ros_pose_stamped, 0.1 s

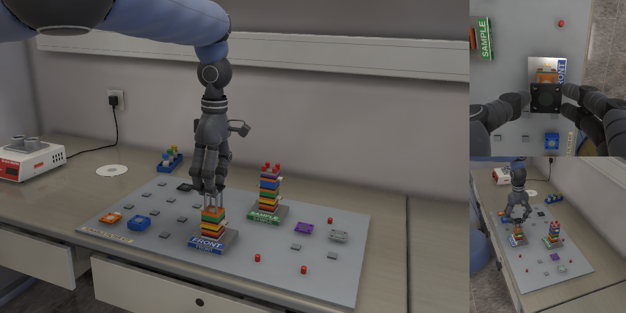R 625 -584 172, -1 0 -100, -92 -39 1, 40, tips 0 -34 177, 15 28 178, -15 29 178. Base. Camera 77 -1228 552, 65 68 -34, 73 -68 2
pose: {position: {x: 0.6254, y: -0.5838, z: 0.1724}, orientation: {x: 0.834, y: -0.551, z: -0.003, w: 0.003}}
gripper: {position: 0.0402}
thumb: {thumb_x: 0.0000, thumb_y: -0.0341, thumb_z: 0.1766}
index: {index_x: 0.0152, index_y: 0.0282, index_z: 0.1780}
middle: {middle_x: -0.0152, middle_y: 0.0289, middle_z: 0.1779}
base: {forward: 0.0000, left: 0.0000, turn_left: 0.000}

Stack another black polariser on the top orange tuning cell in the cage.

pose: {position: {x: 0.6249, y: -0.5834, z: 0.1603}, orientation: {x: 0.834, y: -0.551, z: -0.003, w: 0.003}}
gripper: {position: 0.0253}
thumb: {thumb_x: 0.0000, thumb_y: -0.0285, thumb_z: 0.1753}
index: {index_x: 0.0152, index_y: 0.0251, index_z: 0.1773}
middle: {middle_x: -0.0152, middle_y: 0.0247, middle_z: 0.1769}
